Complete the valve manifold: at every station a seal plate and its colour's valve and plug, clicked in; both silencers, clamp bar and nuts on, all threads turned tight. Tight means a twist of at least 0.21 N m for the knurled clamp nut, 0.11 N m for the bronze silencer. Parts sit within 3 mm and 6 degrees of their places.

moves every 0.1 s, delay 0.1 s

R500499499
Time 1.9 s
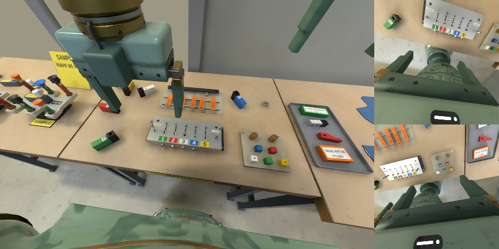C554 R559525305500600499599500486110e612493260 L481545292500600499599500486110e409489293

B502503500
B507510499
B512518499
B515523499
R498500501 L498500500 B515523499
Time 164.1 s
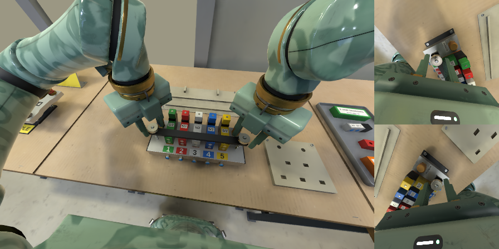C554 R535569288501600499580499440035e601490267 L478570297499600499561501579035e410536309

R500500499500440500500 L500499499500440500500
R500500499500439500500e509528513 L500500500501440500500
R500500500500440500500 L500499500501440500500
R500500500500440500500 L500499499500440499500e495479494
R500500500500440500500 L500499499500440499500
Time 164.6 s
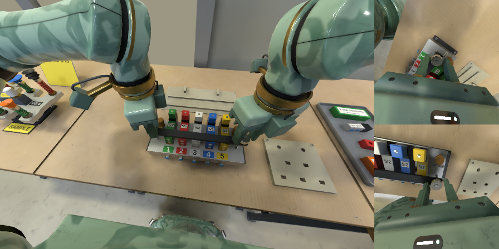C554 R535569288501600499589500545035e605504274 L478570297499600500456500590035e407523307

R500500499500440500500 L499500500500440500500
R500500499500440500500 L500499500500440500500
R500500499500440500500 L500499499500441500500
R500500499500440500500e501527509 L500499499500440500500
R500500499500440500500 L500500499500440500500
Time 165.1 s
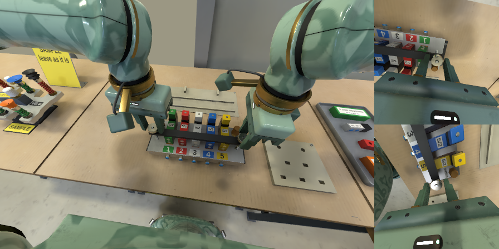C554 R535570288500600499499501600035e607517278 L478570297500600499400500500035e406511303

R500500500500440500500 L500500500500440500500
R500499500501440500500 L500499499500440500500
R500500499501440500500e495526507 L500499499500440500500
R500500499500439500500 L500499499500440500500
R500500499500440500500 L500499500500440500500
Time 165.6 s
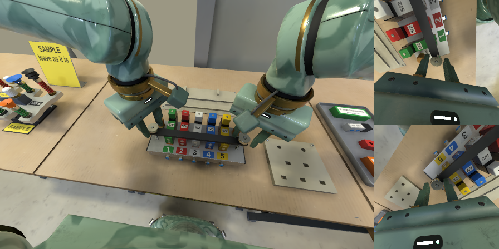C554 R535569288500600499410500543035e606530282 L478570297500600500455500411035e407499298

R499500499500440500500e496511503 L500499500500439500500
R499500499500439500500e498502501 L499499499500439500500
R500499500500439500500e500498500 L500499499500440500500e505487492
R500499500500439500500e500500500 L500500499500440500500e501499499
R500500500500440500500e500501500 L500500500500440500500e500502501
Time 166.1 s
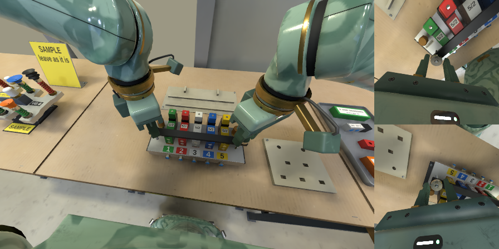C554 R535569288500600499422500437035e605533283 L478569297500600500561500421035e410490293

R500500499500440500500e500500500 L500499500500440500500e500499500
R500500499500440500500e500501500 L500499499500440500500e500500500
R500499499500440500500 L500500499500440500500e499500500
R500499499500440500500 L500500500500440500500e500500500
R500500500500443500500 L500499500500444500500
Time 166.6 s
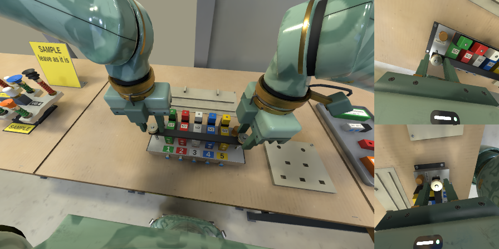C554 R535569288501600499522499402035e603537283 L478569297500600499598500519035e410490293

R500500500500464500500 L500499500500464500500
R500500499500487500500 L500499499
L500500499500498500500
hold
hold
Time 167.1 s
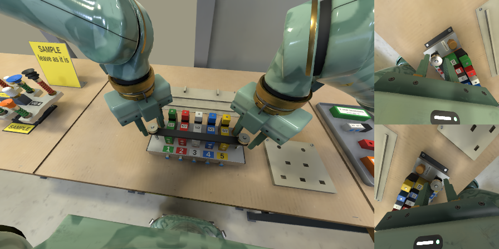C554 R535569288500600499561499421035e602541284 L478569297500600499581500559035e411487291

R500499499500500500465 L500499499500500500465
hold
hold
hold
R500499499500504500500 L500499500501504500500
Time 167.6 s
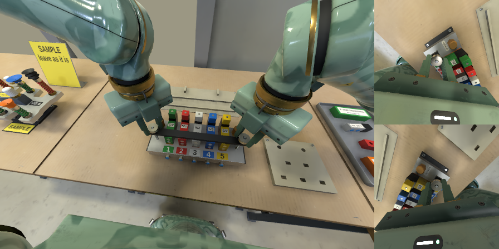C554 R535569288500600500561499421025e602541284 L478569297500600499581501559027e411487291

R500499499500525500500 L500499500501525500500
R500499499500548500500 L500499500500548499500
R500499499500559500500 L500499500500558499500
R500499499500561500500 L500499500500561500500
R500499499500560500500 L501499500500560500500
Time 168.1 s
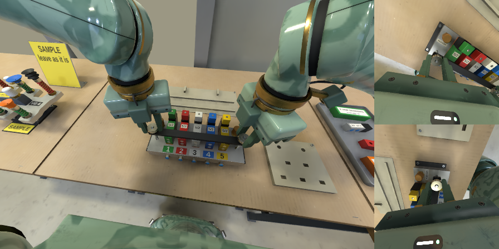C554 R535569288500600499485499401025e605531282 L477569297500600500599500483027e408496297

R500499499500560500500 L501499500500560499500
R500499499500560500500 L501499500500561499500e494528512
R500499499500560500500 L501499500500561499500
R500499499500560500500 L501499499500560499500
R500499499500561500500 L501499499500561500500
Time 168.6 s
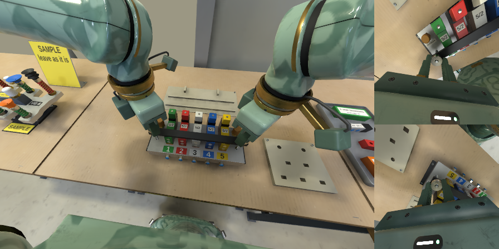C554 R535569288500600499409500459025e607518278 L477569297500600500539500408027e406509302

R500499500500561500500 L501499499500561500500
R500499500500561500500 L501499499500561500500
R500499500500560500500 L501499499500561499500
R500499500500560500500 L501499499500561499500e502527507
R500499499500560500500 L501499499500561500500
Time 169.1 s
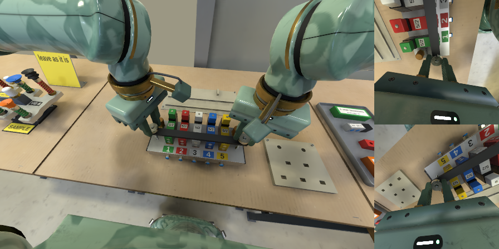C554 R535570288500600499423501564025e606505274 L477570297500600500435500424027e406522306

R500499499500561500500 L501499499500561500500
R500499499500561500500 L501499499500561500500
R500499499500560500500 L501499499500560500500e506525505
R500499499500560500500 L501499499500561500500e505518503
R500499499500560500500e492482491 L500499499500561500500e502508501
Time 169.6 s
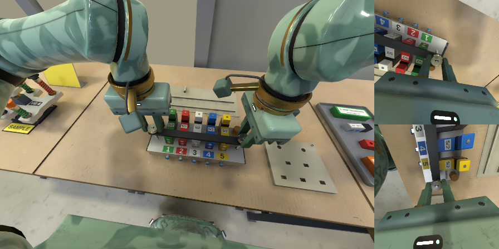C554 R535570288500600499525500597025e601492268 L477570297499600500403500526027e409533309

R500499499500560500500e495491495 L500499499500560500500e500502500
R500499499500560500500e497495497 L500499499500560500500e499499500
R500499499500561500500e500499499 L500499499500561500500e500499499
R500499499500561500500e500500500 L500499499500561500500e500499499
R500499499500561500500e501501500 L500499499500561500500e500499499
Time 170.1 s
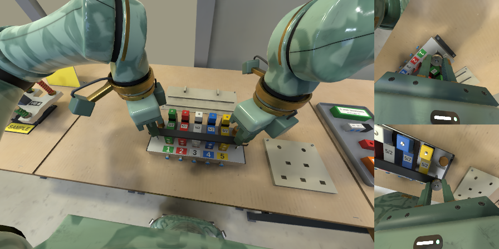C554 R535570288501600499600499510025e600489267 L478570297500600500492500600027e409534309

R500499499500561501500e500500499 L500499499500560500500e501503501
R500499499500561501500e498496497 L500499499500560501500
R500499499500556501500 L500499499500557501500
R500499499500535500500 L500499499500536500500
R500499499500514500500
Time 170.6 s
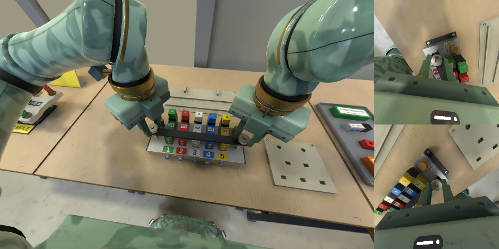C554 R535570288501600499567499425025e598486265 L477570297499600500575501566027e411539310

L500499499500502499500
hold
hold
R499499499500499500510 L500499499500500500510
L500499499500500500508
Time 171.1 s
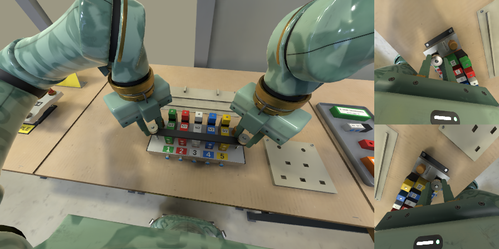C554 R535570288501600499562499422025e597485265 L477570297500600499579500562027e411539310

hold
L500499500
R500499500500496500500 L500499500501496500500
R500499499500476500500 L500499500501475500500
R500499499500453500500 L500500499500453500500
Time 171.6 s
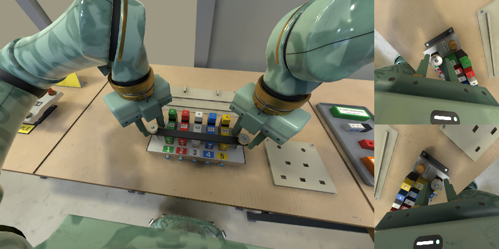C554 R535570288501600499568499426035e598487266 L478570297500600500574500567035e411537309

R501500500500442500500 L500500499500442500500
R501500500500439500500 L500499500500440499500e493479496
R500500500500440500500 L500499500500440499500
R500500499500440500500 L500500499500439500500
R500500499500440500500 L500499499500439500500
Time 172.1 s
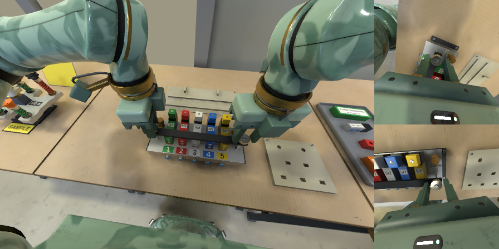C554 R535569288501600499597500524035e604500272 L478570297500600500477500597035e407525307

R500500499500439500500 L500499499500440499500
R500499500500440500500 L500499500500440499500
R500499500501440500500e505527509 L500499500500440500500
R500500499500440500500 L500499499500441500500
R500501499500439500500 L500499499500440500500
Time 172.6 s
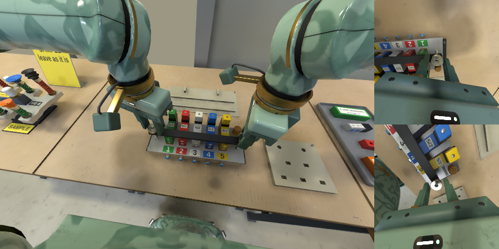C554 R535569288500600500521500598035e607514277 L478570297500600500402500522035e406512303

R499500499500440500500 L499500500500440500500
R500500499500440500500 L500499500500439500500
R500500500501440499500e497525508 L500499499500440500500
R500500500501440500500 L500499499500440500500
R500500499500440500500 L500500499500440500500
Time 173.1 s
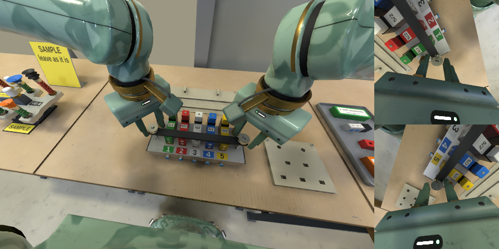C554 R535570288500600500421500562035e606527281 L478570297500600500437500422035e407500299

R500500499500440499500 L500499499500440500500
R500499499500440499500 L499499499500440500500
R500499499500439500500e498510503 L500499500500440499500e505483490
R500500500500440500500e500502500 L500499500500440499500e503492494
R500500500500440500500e501498499 L500500499500440500500e500499500
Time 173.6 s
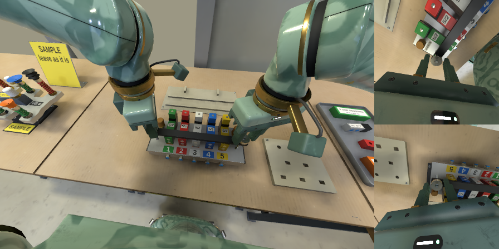C554 R535570288500600499415500447035e604534283 L478570297501600500552500414035e409490293

R499499499500440500500e500500500 L500500499500440500500e500501501
R500500499500440500500e500501500 L500500499500440500500e500499499
R500500500500439500500e501499500 L500499500500439500500e499500500
R500499500500439500500e500503500 L500499500500440500500e499501500
R500499499500439500500 L500499499500440500500e500498499
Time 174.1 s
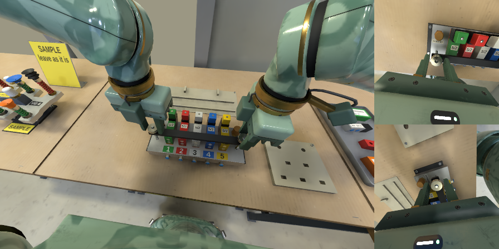C554 R535570288500600500500500400035e604534283 L478570297500600500600500498035e410490293

R500500499500444500500 L500499499500444500500
R500500499500465500500 L500500500500464500500
R500500499500487500500
hold
hold
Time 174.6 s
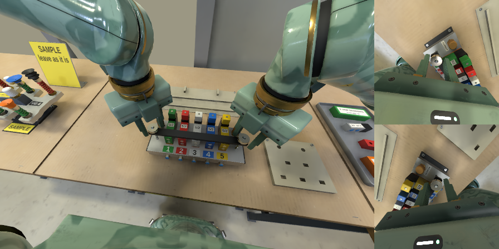C554 R535570288500600500561500421035e603540284 L478570297500600499581500559035e411487291

R500499500500500500465 L500499499501500500465
hold
hold
hold
R500499499500504500500 L500499500500504500500
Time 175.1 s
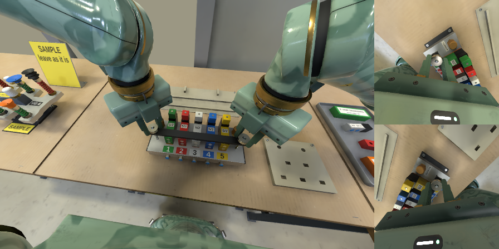C554 R535570288500600500561500421025e603540284 L478570297500600500581500559027e411487291

R500499499500525500500 L500499500500524500500
R500499499500546500500 L500499500500545500500
R500499499500557500500 L500499500500556500500
R500499499500559500500 L501499500500558500500
R500499499500559500500 L501499499500558500500
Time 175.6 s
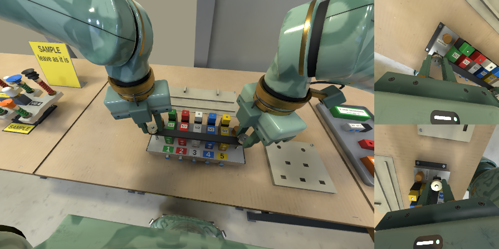C554 R535570288500600500499500400025e606530282 L477570297500600500600500498026e408496296

R500499499500559500500 L501499499500558499500
R499499499500559500500e501478495 L501499499500558500500
R499499500500559500500 L501499499500559500500
R500499500500559500500 L501499499500558500500
R500499500500559500500 L500500499499557500500
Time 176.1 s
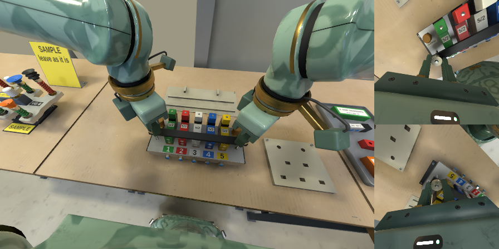C554 R535570288500600500411500455025e607518278 L477570298500600501546501411025e406508302

R500499500500558500500 L500500499499557500500
R500499500500558500500 L500500499500558500500
R500499500500559500500 L500500499500558500500e501525508
R500499500500559500500 L500500499500558500500
R500499500500558500500 L500500499500558500500
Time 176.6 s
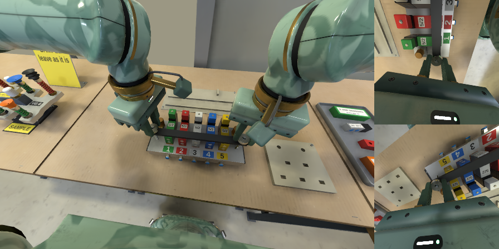C554 R535570288501600499419501558025e605505274 L477570297500600500444500417025e406520306

R500499500500558500500 L500500500500557500500
R500499500500559500500 L500500500500557500500
R500499500500559500500 L500499500501557500500e506524505
R500499499500558500500 L500499500501558500500
R500499499500558500500 L501499500501558500500
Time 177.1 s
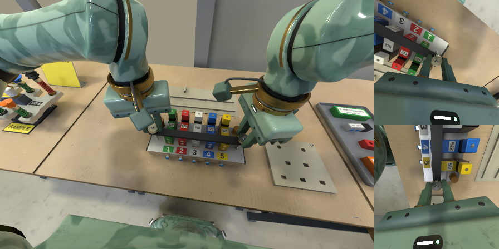C554 R535570288500600499514501599025e602493269 L477570297500600500400500508025e408532308

R500499499500559500500e492484492 L501499500501558500500e503508502
R500499499500559500500e497495497 L501500500501557500500e500501500
R500499499500559500500e499499500 L501500500501557500500e499499500
R500499499500558500500e499499500 L500500500501557500500e500500500
R500499499500558500500e500500500 L500500499501557500500e500500500
